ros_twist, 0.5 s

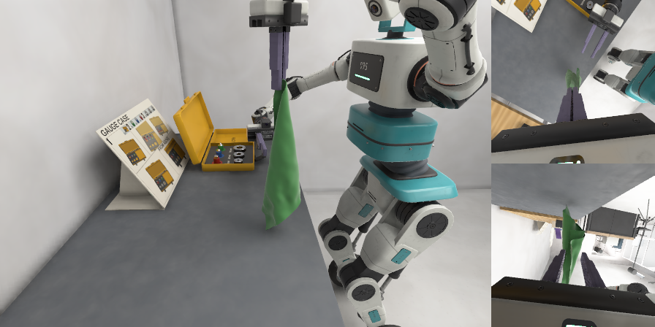R 432 80 168, -4 100 -8, -100 -5 0, 40. L 440 209 388, 0 0 -100, -80 -60 0, 2. Base. Camera 546 845 497, -3 -90 -43, -100 5 -3

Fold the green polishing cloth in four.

right_twist: {linear: {x: -0.001, y: 0.137, z: -0.005}, angular: {x: 0.00, y: 0.01, z: 0.11}}
right_gripper: {position: 0.040}
left_twist: {linear: {x: 0.000, y: 0.000, z: 0.000}, angular: {x: 0.00, y: 0.00, z: 0.00}}
left_gripper: {position: 0.000}
cmd_vel: {linear: {x: 0.000, y: 0.000}, angular: {z: 0.000}}
